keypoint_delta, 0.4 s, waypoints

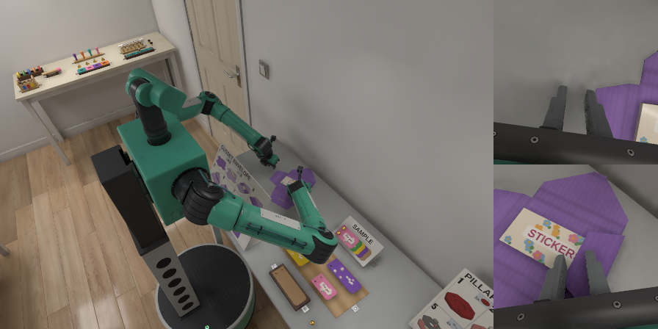R 172 1208 1007, 15 74 66, 99 -13 -7, 24. L 41 1200 1167, 21 94 27, 75 2 -66, 22. Base. Camera 1234, -6 71 70, 100 8 0

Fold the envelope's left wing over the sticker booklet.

R499507501497502499506501498 L502516501496501503495501502 B500500500
